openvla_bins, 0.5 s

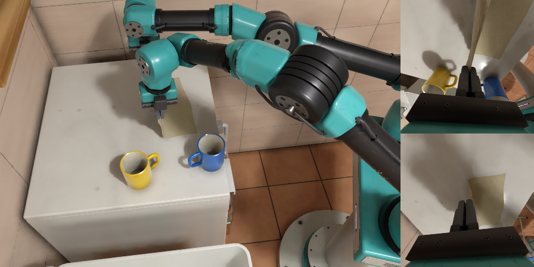R -178 -243 1142, -6 61 79, 97 -16 19, 2. L -117 -62 1006, -6 61 79, 97 -15 19, 2. Camera 898, -3 -59 -80

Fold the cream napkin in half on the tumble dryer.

149 140 154 129 131 126 14 150 140 154 130 129 125 15
